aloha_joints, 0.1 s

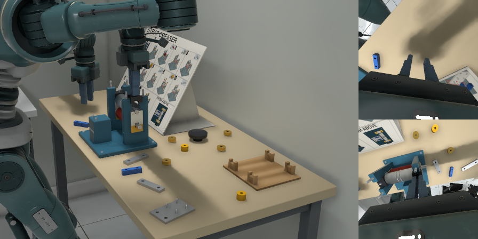R joints 103 45 -105 135 -88 80 89, 306 -141 171, 1 0 -100, -1 -100 0, 4. L joints 82 59 -114 137 -116 73 -148, 275 206 49, -1 0 -100, 77 64 -1, 30. Torso joints 432. Base. Camera -207 -1340 576, 45 82 -35, 88 -48 1
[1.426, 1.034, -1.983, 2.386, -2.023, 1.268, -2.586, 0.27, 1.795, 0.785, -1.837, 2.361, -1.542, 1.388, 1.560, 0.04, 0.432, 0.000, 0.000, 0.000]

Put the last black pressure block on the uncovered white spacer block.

[1.426, 1.034, -1.984, 2.386, -2.023, 1.268, -2.586, 0.27, 1.753, 0.778, -1.866, 2.357, -1.605, 1.366, 1.571, 0.00, 0.432, 0.000, 0.000, 0.000]
